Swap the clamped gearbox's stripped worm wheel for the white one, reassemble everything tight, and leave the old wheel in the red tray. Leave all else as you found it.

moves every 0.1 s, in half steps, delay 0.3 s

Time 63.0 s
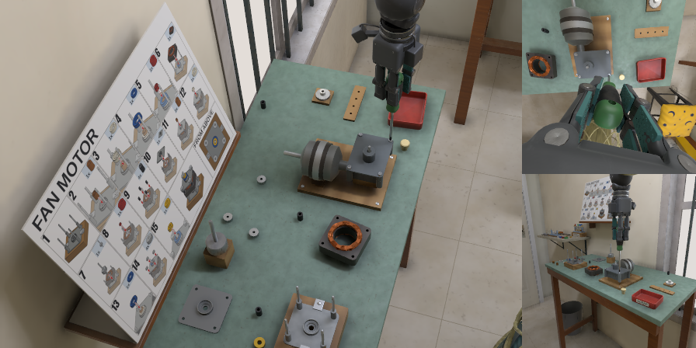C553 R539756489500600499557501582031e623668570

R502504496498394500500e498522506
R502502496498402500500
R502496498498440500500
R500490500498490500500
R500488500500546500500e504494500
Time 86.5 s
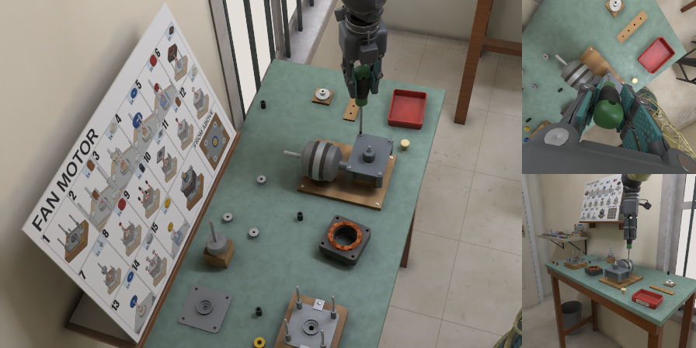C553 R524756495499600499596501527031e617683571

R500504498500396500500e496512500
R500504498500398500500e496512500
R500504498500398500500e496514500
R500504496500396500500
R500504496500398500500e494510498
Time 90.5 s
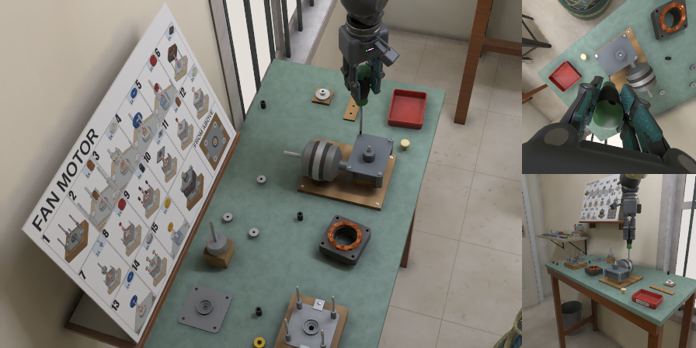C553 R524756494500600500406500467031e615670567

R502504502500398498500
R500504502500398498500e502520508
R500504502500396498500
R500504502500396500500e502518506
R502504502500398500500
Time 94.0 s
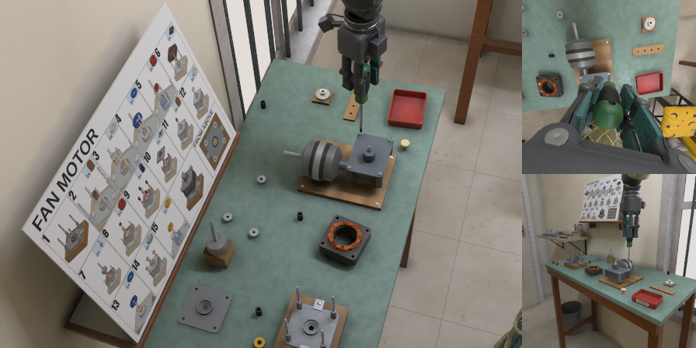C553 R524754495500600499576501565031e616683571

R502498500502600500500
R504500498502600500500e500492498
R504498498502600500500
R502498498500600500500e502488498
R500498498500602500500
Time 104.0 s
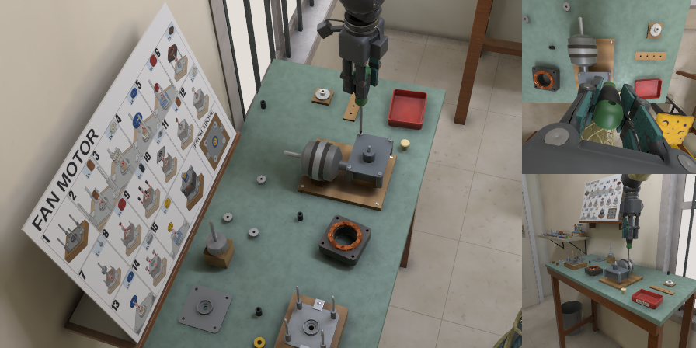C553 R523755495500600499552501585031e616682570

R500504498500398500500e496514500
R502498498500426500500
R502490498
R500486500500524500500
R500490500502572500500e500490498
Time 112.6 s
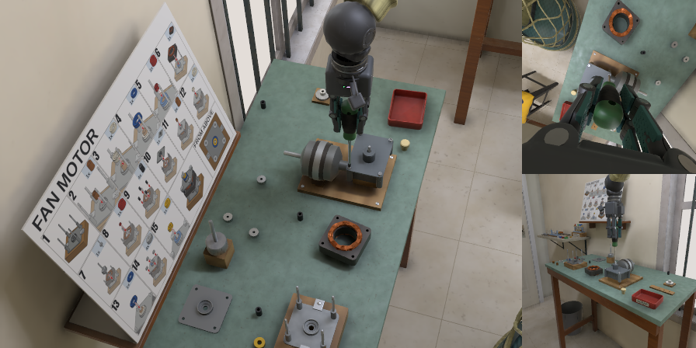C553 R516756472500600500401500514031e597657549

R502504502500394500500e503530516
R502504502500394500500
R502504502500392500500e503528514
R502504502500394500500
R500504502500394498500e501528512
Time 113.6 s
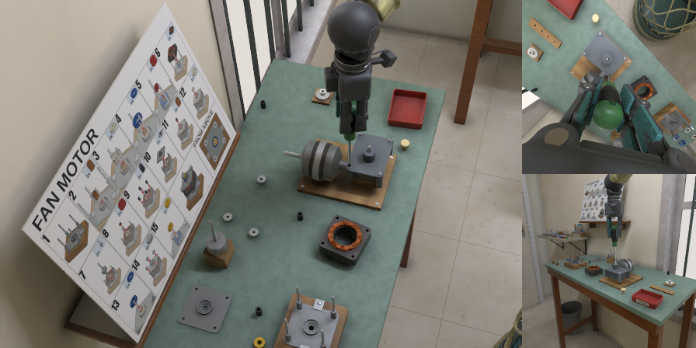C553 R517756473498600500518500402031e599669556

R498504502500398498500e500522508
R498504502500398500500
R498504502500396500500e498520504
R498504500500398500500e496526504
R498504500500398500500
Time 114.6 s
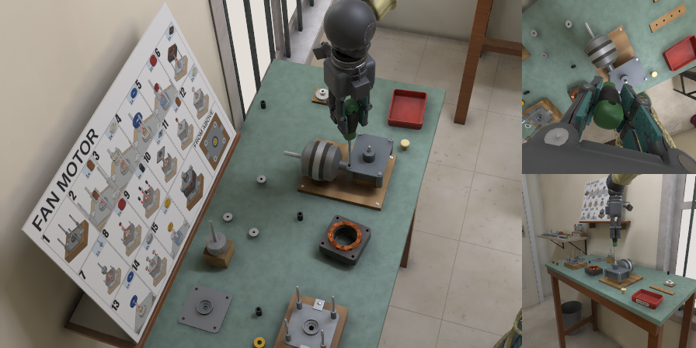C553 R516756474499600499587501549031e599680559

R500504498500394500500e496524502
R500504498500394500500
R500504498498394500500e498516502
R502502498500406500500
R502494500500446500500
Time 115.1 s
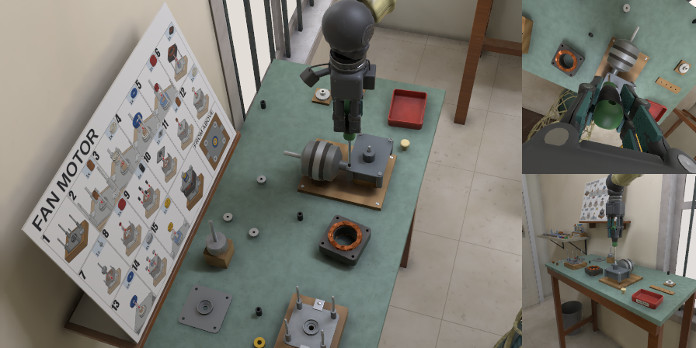C553 R516756473500600499508501600031e598684559

R500488500500494500500e502500502
R500488500500548500500e502494500
R500494500500584500500e502488498
R500496502500598500500
R500498502500600500500e504486500
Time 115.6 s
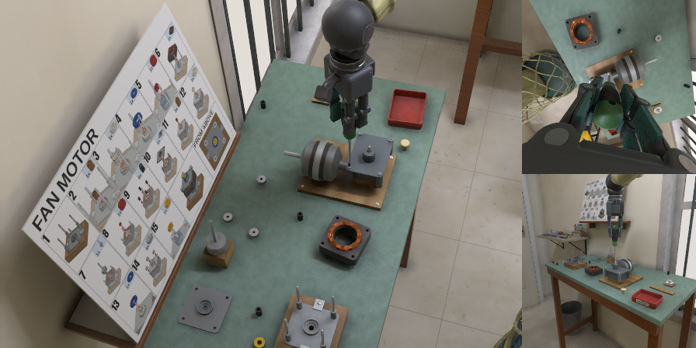C553 R516755473500600499451501587031e598685560

R500498502500600500500e502492500
R500500502502600500500
R500500502502600500500e502486498
R502498500500600500500
R504498500500602500500e504484498
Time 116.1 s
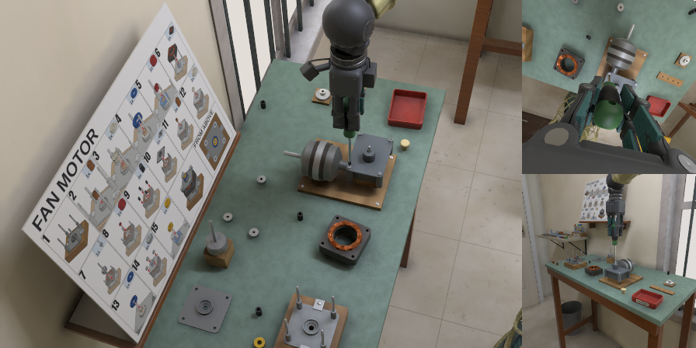C553 R516754473500600498536502593031e599681560

R502498500500600500500e502488498
R502500500500602500500
R502498500500602500500e502478494
R504498498500600500500e500484494
R502498498500600500500
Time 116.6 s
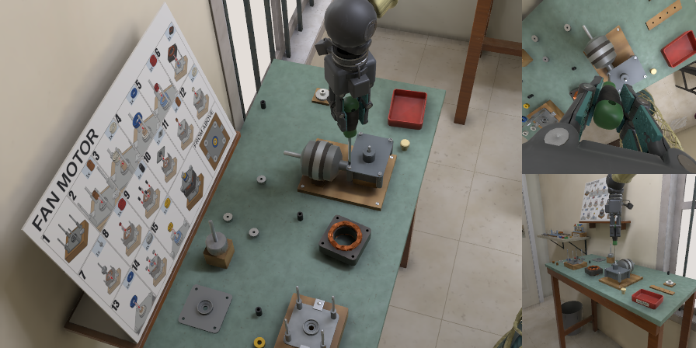C553 R516754474499600499597501526031e600677559

R502498500500600498500e500480492
R502500498500602498500e498484492
R502500496502602500500e498482492
R500498496502600500500
R500498496500600500500e497476488
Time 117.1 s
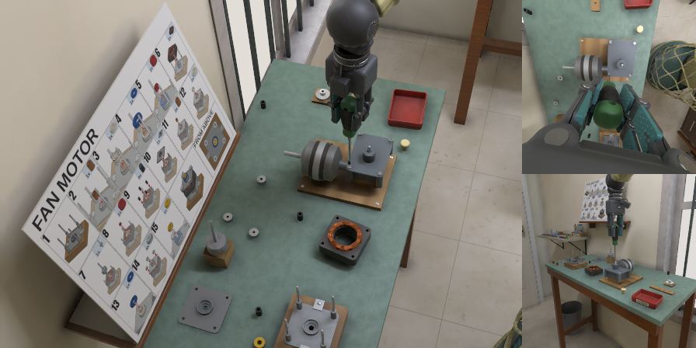C553 R517754474499600499577500436031e600672558

R500498498500600500500e500482492
R502498498500602500500e499480490
R500500498500604500500e497476488
R500500496502604500500e495476486
R498500496502606500500
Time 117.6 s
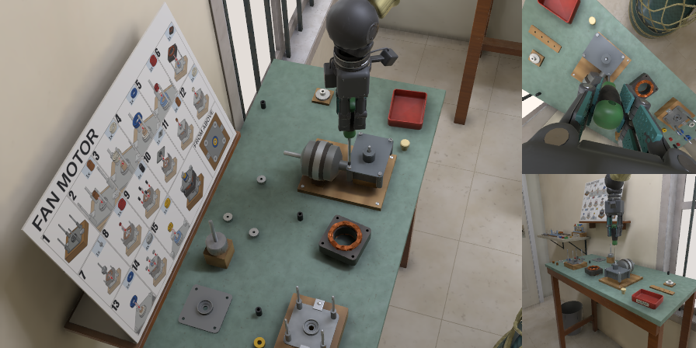C553 R517754473499600500493500400031e599666555

R498504498500596500500e497478486
R498506498500556500500
R502512500
R502508500500502500500
hold
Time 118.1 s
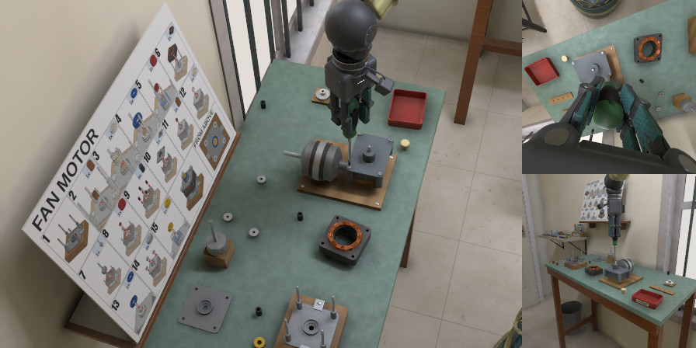C553 R517755472500600501414500449031e598659551

hold
hold
R500502500500456498500e498516508
R502504500500412500500e501528514
R502504502500396500500
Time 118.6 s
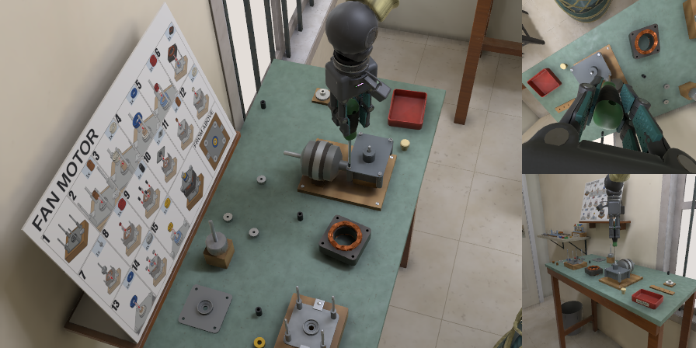C553 R517756472499600500410500457031e598659551

R502504502498398500500e503528514
R500504502500398498500e503532518
R500504502500398498500
R500504504500396498500e503524512
R500504502500396500500e503530514
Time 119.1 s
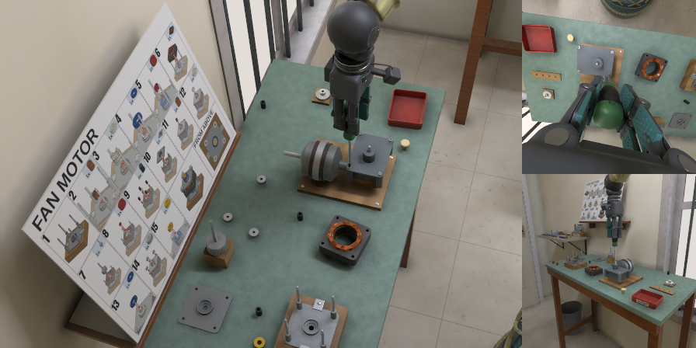C553 R517756473499600500459500409031e599664554

R500504502500398500500
R498504502500398498500e501524510
R498504502500398498500
R498504502500398500500e498522506
R498504500500398500500
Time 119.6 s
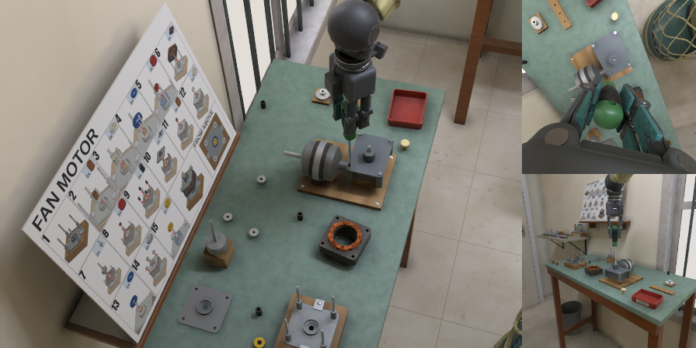C553 R517756473498600500551501414031e599670557

R498504500500396500500e498524506
R498504500500398500500
R498504500500398500500e498522504
R498504498500398500500
R498504498500398500500e496518502
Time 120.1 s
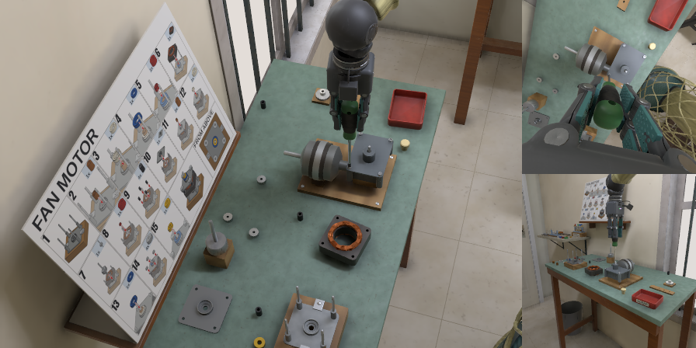C553 R516756474499600499600501491031e599676558

R498504498500396500500
R500504498498396500500e498520504
R500504498498398500500e498522504
R500504498500398500500e496520502
R500504498500398498500
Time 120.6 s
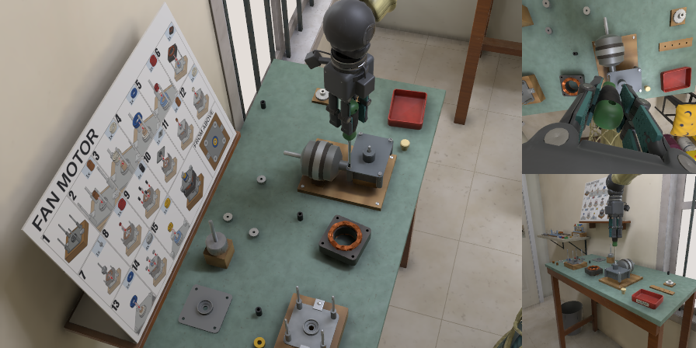C553 R516756473499600499565501576031e599679559

R500504498500396500500e498516502
R502504498500400500500
R502498500500432500500e500510502
R500490500
R500488500500530498500
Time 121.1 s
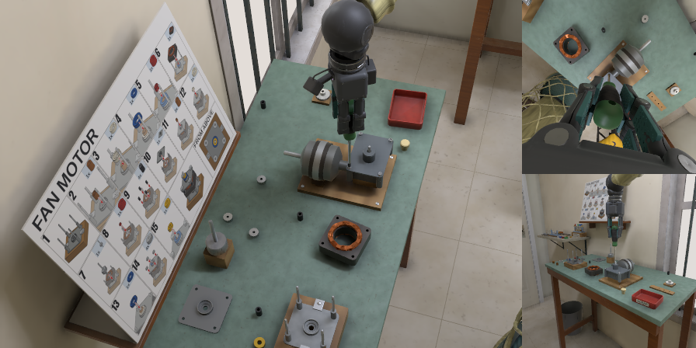C553 R516756473500600499476501597031e598684559

R500490500502578500500e502488500
R500494500502598500500e502490500
R500498502500602500500
R500500502500600500500e504482498
R500498502500600500500e504488500
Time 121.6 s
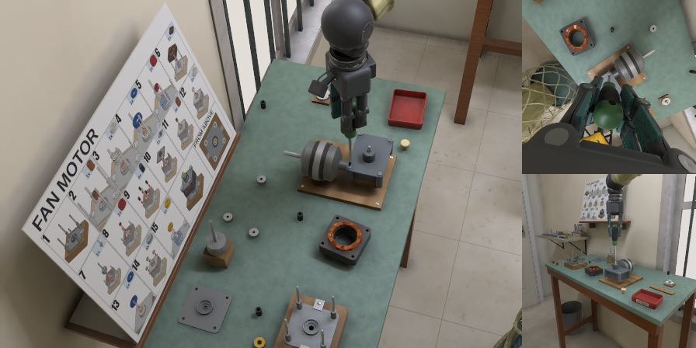C553 R516754473500600499474501597031e598683559

R500498502500602500500
R502498502502602500500e504482498
R502500500502600500500e502488498
R502500500500600500500
R502498500500600500500e504482498
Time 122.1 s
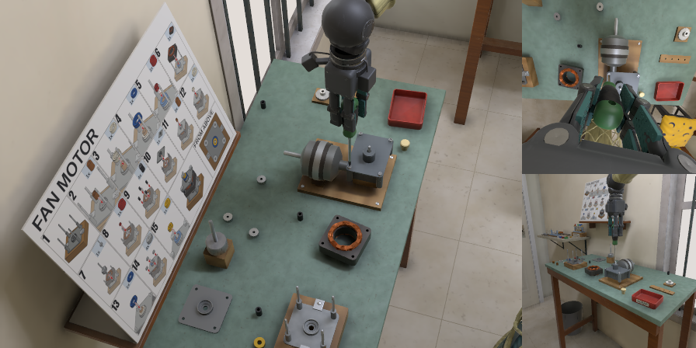C553 R516754474500600498564501577031e599679559

R504498500500600500500e502486496
R502498498502602500500e502482496
R502498498502602500500
R502500498500602500500e502478494
R502498496500600500500e500488496
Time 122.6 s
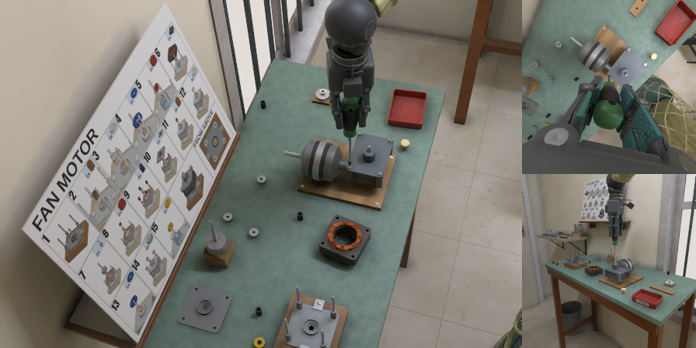C553 R517754474499600499600501493031e600675558

R502498498500600500500
R502500498500600500500e499476490
R502498496500600500500e497482490
R500498496500602500500
R500498498500602500500e497474486
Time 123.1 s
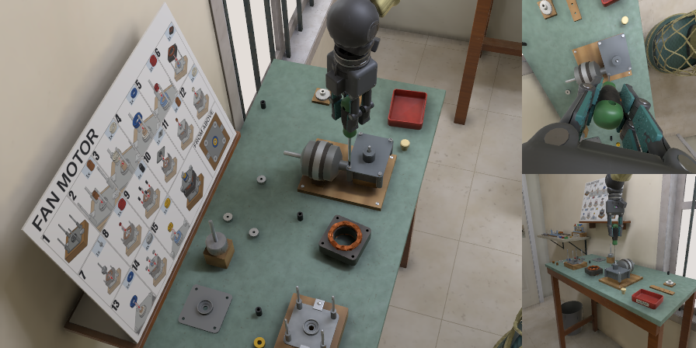C553 R517754473498600500552500415031e600669556

R500500498500602498500e497478488
R500498496500604500500e497476486
R500500496502606500500e495474484
R498502496500604500500
R498508498500570500500
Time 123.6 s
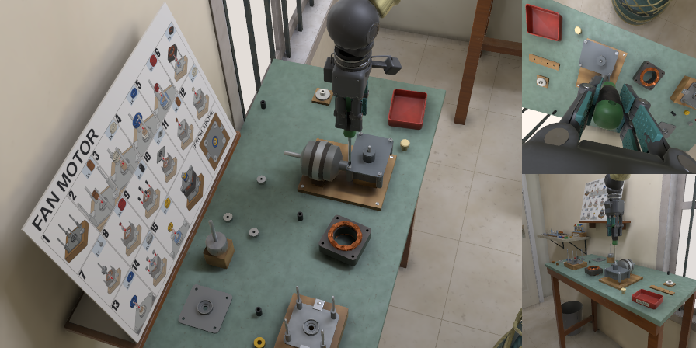C553 R517754473499600500461500408031e599663553

R500512500500528500500e496500496
R500508500e498508502
hold
hold
hold
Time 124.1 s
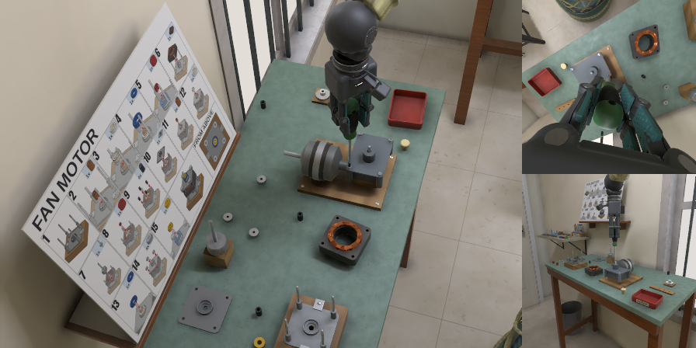C553 R517756472500600500410500456031e598658550

R502502500500456500500e500514506
R502504500500412500500e501526514
R502504502500394500500e501530516
R502504502500394500500e503530516
R500504502500392500500
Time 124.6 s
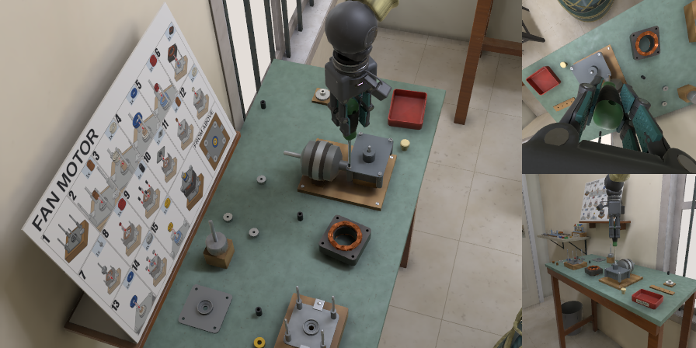C553 R517756472499600500416500446031e598659551

R500504504500394498500e501526512
R500504504500396498500e501530514
R500504502500398500500
R500504502500398500500e501524510
R498504502500396500500
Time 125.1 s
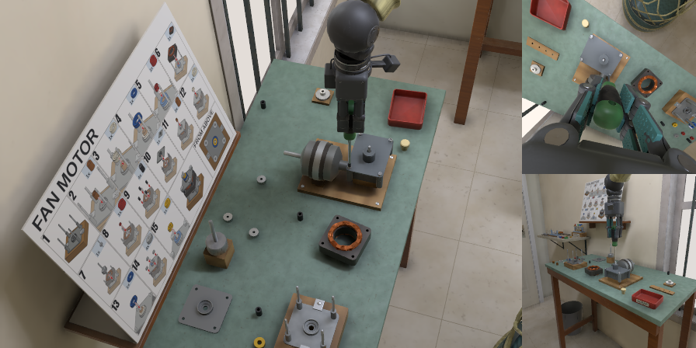C553 R517756473499600500498500400031e599666554

R498504502500398498500e501526510
R498504502500396500500
R498504500500396500500e500522508
R498504500500398500500e496528506
R498504500500398500500
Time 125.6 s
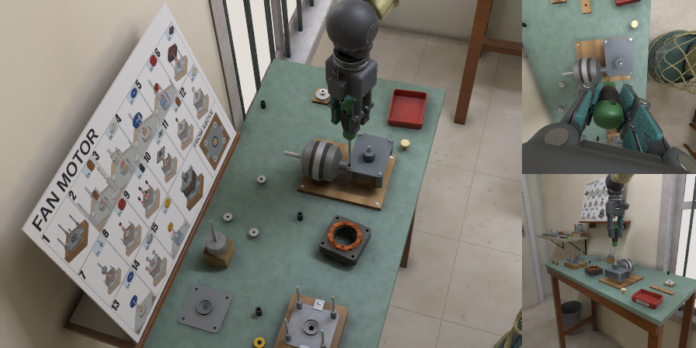C553 R517756473499600499580501440031e599671557

R498504500498398500500e498520504
R498504498500398500500e498522506
R498504498500396500500
R498504498498396500500e498518504
R500504498498398500500e498522504
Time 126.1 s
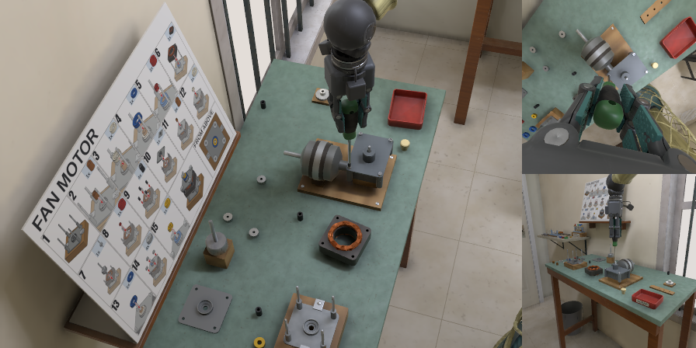C553 R516756474499600499595501530031e599676558

R502504498500396500500e498520504
R502504498500398500500
R500504498500398500500e498516502
R500504498500396498500e496520502
R502502498500402500500
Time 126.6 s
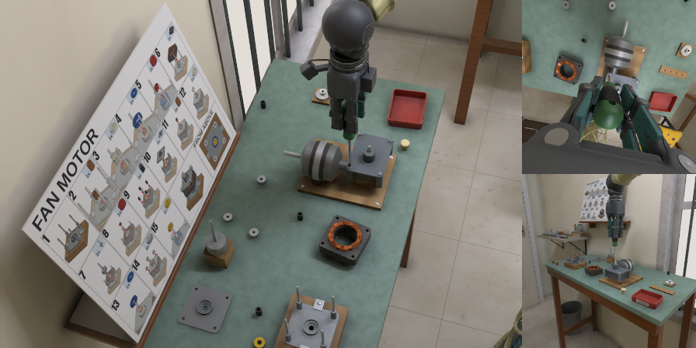C553 R516756473500600499530501595031e598681559

R502496498500434500500e500508502
R502488500500478500500
R500488500500534498500
R500492502500580500500e502486498
R498496502500600500500e504486500
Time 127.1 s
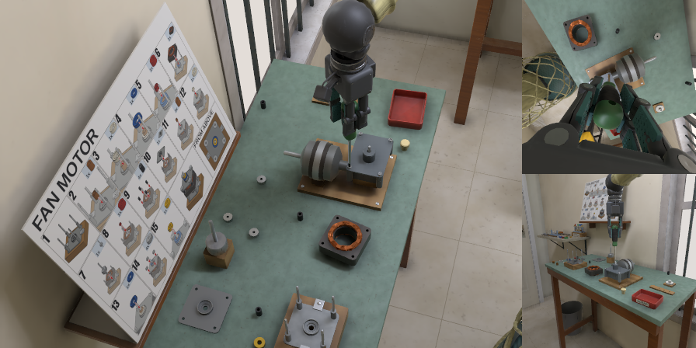C553 R516756473500600499450500586031e598684559

R500498502500602500500e502488498
R500500502502600500500
R500500500502600500500e502486498
R502498500500602500500
R502500502500600500500e504488500
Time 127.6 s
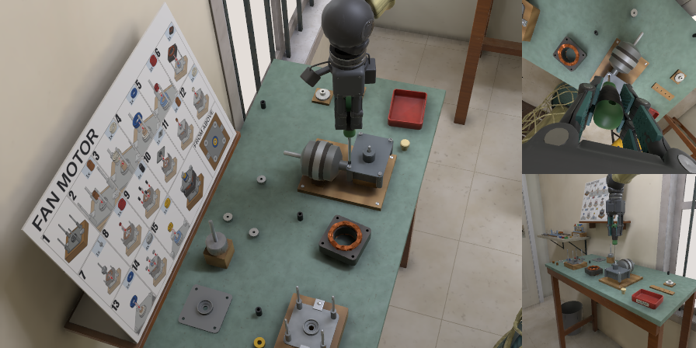C553 R516754473500600499514501599031e599681559

R502498502500602500500
R502498500500600500500e502482496
R502498498502600500500e502484496
R502500498502600500500
R502498500500602500500e502480494
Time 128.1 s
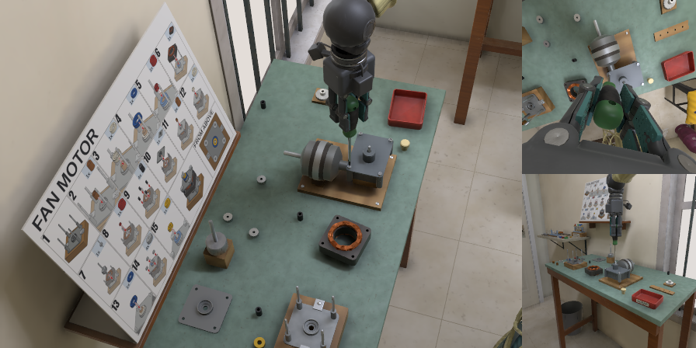C553 R516754474499600499589501546031e599676559

R504498500500602500500
R504500498500600500500e500482494
R502498498500600500500
R500498498500602500500e500482492
R500498496500600500500
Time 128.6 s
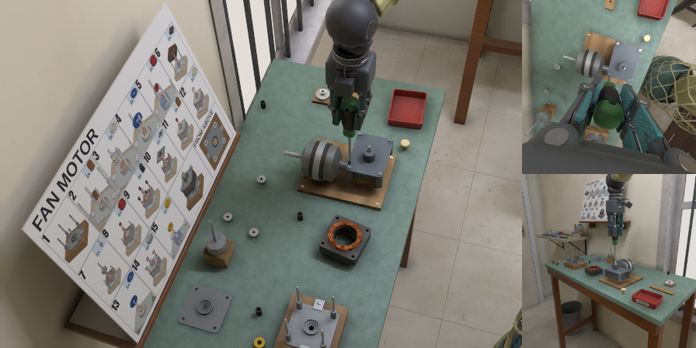C553 R517754474499600499589501455031e600671557

R502498496500600500500e497478488
R502498498500600498500e499476490
R500500498500602500500e497478488
R498498496502604500500e497474486
R500500496502606500500e495474484
